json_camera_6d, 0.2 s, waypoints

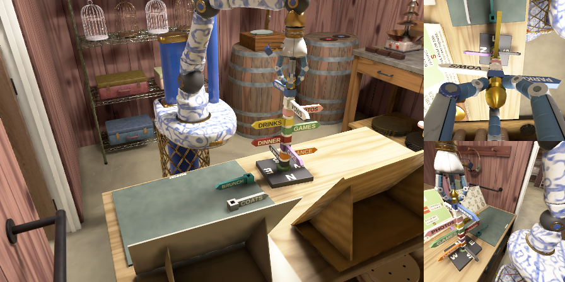R 264 -198 1089, 4 88 48, 19 -48 86, 25, tips 0 -18 146, 18 11 146, -20 12 146. Base. Camera 731, -4 -88 -48
{"arm": {"position": [0.264, -0.198, 1.089], "rotation": [-0.980, -0.063, 0.187, 0.194, -0.477, 0.857], "gripper": 0.025, "thumb": [0.000, -0.018, 0.146], "index": [0.018, 0.011, 0.146], "middle": [-0.020, 0.012, 0.146]}, "base": [0.000, 0.000, 0.000]}

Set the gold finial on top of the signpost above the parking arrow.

{"arm": {"position": [0.262, -0.199, 1.089], "rotation": [-0.746, -0.297, 0.596, 0.665, -0.380, 0.643], "gripper": 0.010, "thumb": [0.000, -0.009, 0.142], "index": [-0.003, 0.005, 0.136], "middle": [0.002, 0.004, 0.135]}, "base": [0.000, 0.000, 0.000]}
